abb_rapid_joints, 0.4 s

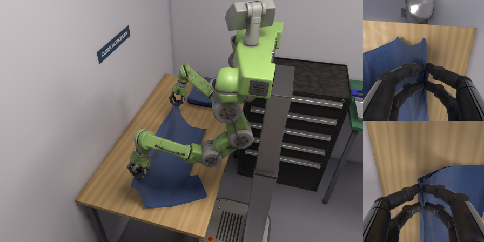R joints 16 -20 52 86 140 127 -59, 489 -294 216, 29 0 -96, -96 0 -29, 1, tips 18 -10 145, 18 6 143, -18 7 144, -18 -9 144. L joints 18 -23 57 83 141 126 -61, 481 307 216, 28 0 -96, 96 0 28, 1, tips 18 9 144, 18 -7 144, -18 -7 144, -18 9 145. Torso joints 842. Base. Camera -82 1158 1344, 27 -72 -63, -95 -32 -4
T_ROB_R: MoveAbsJ [16.2,-20.1,51.8,86.1,140.0,126.7,-59.5], vmax, fine, tool0;
T_ROB_R: g_MoveTo 0.5;
T_ROB_R: Set_thumb [18.0,-10.5,144.5];
T_ROB_R: Set_index [18.4,6.1,143.1];
T_ROB_R: Set_middle [-18.4,7.3,143.8];
T_ROB_R: Set_ring [-18.4,-9.0,144.2];
T_ROB_L: MoveAbsJ [18.4,-23.1,56.6,83.1,141.0,125.6,-61.2], vmax, fine, tool0;
T_ROB_L: g_MoveTo 0.6;
T_ROB_L: Set_thumb [18.1,9.2,144.2];
T_ROB_L: Set_index [18.4,-7.4,143.8];
T_ROB_L: Set_middle [-18.4,-6.9,143.7];
T_ROB_L: Set_ring [-18.4,8.7,144.6];
Set_torso [842.1];
Set_base [0.0,0.0,0.0];

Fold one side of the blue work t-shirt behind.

T_ROB_R: MoveAbsJ [14.1,-10.1,46.0,77.1,140.6,123.6,-56.2], vmax, fine, tool0;
T_ROB_R: g_MoveTo 0.0;
T_ROB_R: Set_thumb [18.6,18.5,126.1];
T_ROB_R: Set_index [18.4,-30.4,115.5];
T_ROB_R: Set_middle [-18.4,-31.7,114.7];
T_ROB_R: Set_ring [-18.4,30.8,114.3];
T_ROB_L: MoveAbsJ [16.5,-14.4,53.2,72.4,142.5,120.8,-57.1], vmax, fine, tool0;
T_ROB_L: g_MoveTo 0.0;
T_ROB_L: Set_thumb [18.2,-18.4,126.3];
T_ROB_L: Set_index [18.4,31.5,114.4];
T_ROB_L: Set_middle [-18.4,31.0,114.2];
T_ROB_L: Set_ring [-18.4,-31.2,114.3];
Set_base [0.1,0.0,0.0];
